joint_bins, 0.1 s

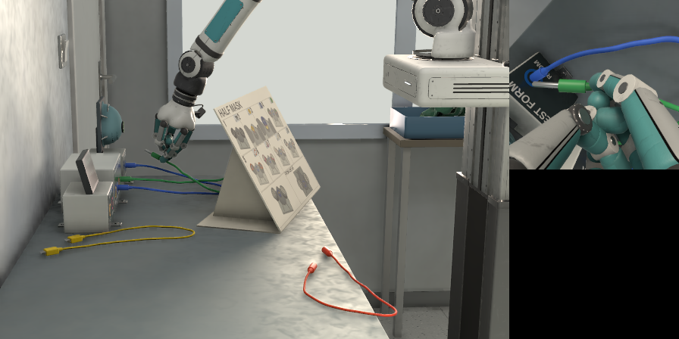R joints 26 58 84 9 16 -123, 688 -294 78, 35 -12 -93, 3 99 -12, 17, tips 0 31 90, 10 -7 148, 3 8 150, 8 -5 125, 18 3 106. Torso joints 850. Base. Camera 616 1827 515, -8 -97 -22, -100 8 1

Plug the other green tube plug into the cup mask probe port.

126 131 124 120 134 143 26 128 128 128 128 128 128 128 128 128 128 128 128 128 128 128 128 128 128 128
